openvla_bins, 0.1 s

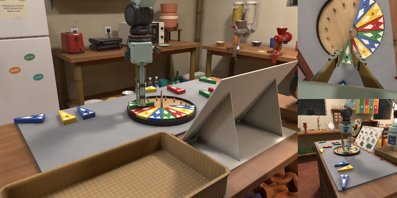R -34 -2 1042, 1 94 34, 17 33 -93, 39. Base. Camera 431, -1 -94 -34

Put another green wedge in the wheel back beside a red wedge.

128 130 129 128 128 128 41 128 128 128
